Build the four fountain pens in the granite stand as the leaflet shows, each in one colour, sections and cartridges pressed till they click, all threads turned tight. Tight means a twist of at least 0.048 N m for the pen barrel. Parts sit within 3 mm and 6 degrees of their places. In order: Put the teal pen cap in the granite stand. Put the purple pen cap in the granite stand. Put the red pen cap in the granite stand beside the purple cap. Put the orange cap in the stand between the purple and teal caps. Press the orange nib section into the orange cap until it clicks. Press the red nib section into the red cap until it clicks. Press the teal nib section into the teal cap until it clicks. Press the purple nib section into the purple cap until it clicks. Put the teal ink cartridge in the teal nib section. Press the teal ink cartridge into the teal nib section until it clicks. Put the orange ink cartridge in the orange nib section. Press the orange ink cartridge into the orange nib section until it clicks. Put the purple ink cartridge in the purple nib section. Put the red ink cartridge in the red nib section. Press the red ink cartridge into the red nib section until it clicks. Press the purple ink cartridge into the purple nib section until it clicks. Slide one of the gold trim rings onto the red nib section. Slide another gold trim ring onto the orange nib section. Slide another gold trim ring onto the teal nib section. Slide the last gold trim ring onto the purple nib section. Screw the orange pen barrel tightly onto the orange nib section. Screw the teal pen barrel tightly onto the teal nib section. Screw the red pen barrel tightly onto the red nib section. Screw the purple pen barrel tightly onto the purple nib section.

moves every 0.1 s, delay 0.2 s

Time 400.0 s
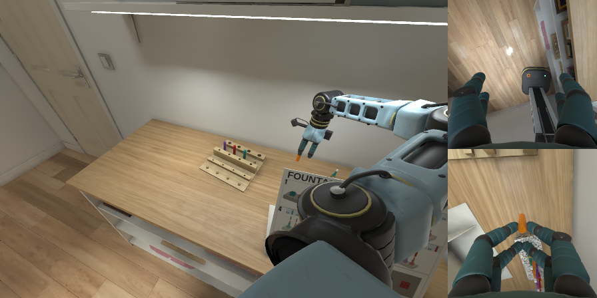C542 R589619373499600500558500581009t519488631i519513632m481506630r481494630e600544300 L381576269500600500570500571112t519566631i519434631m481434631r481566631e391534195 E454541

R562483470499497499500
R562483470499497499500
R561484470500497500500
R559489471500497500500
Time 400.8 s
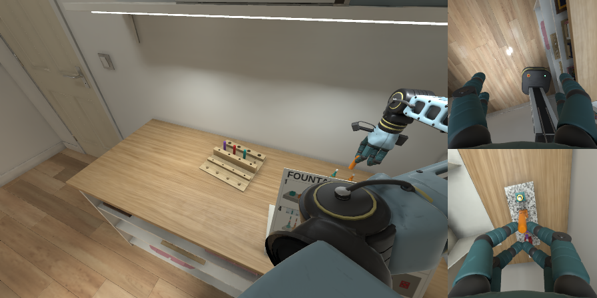C542 R629612355499600500552501585009t519488631i519513632m481506630r481494630e604543284 L381576270500600500570500571112t519566631i519434631m481434631r481566631e391534195 E454541

R501509498
hold
hold
hold
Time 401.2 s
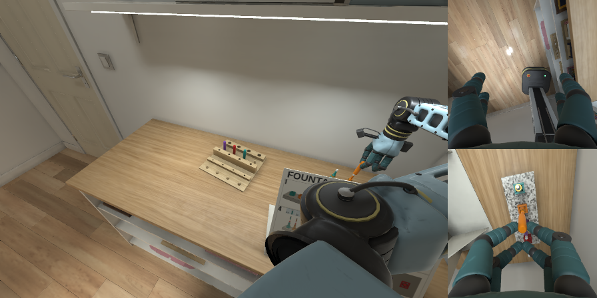C542 R631616354500600500552500585009t519488631i519513632m481506630r481494630e605545283 L381576270500600500570500571112t519566631i519434631m481434631r481566631e391534195 E454541

R501500500
R501501500
R501505500
R500508499
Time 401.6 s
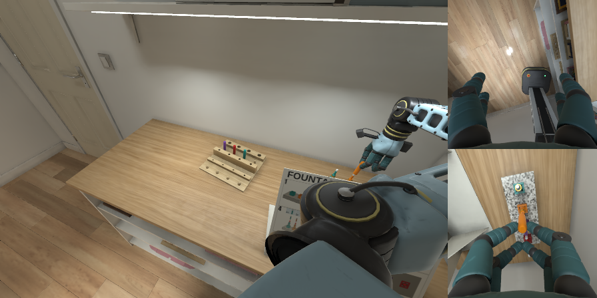C542 R631616354500600500552500585009t519488631i519513632m481506630r481494630e605545284 L381576270500600500570500571112t519566631i519434631m481434631r481566631e391534195 E454541

R500511499
R500512498
R501513498
R500511498500504500500
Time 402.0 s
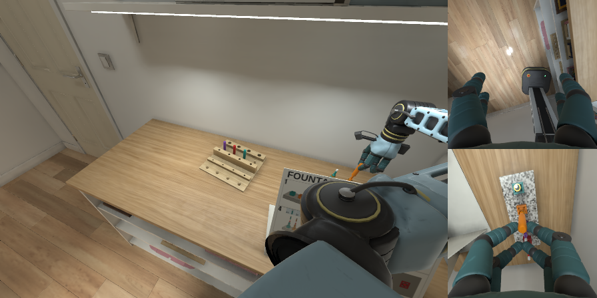C542 R631620354500600500552500585009t519488631i519513632m481506630r481494630e605546285 L381576270500600500570500571112t519566631i519434631m481434631r481566631e391534195 E454541

R498509495500524500500
R494506493500548500500
R492503491500565500500e499490494
R490502492500572500500e499490496
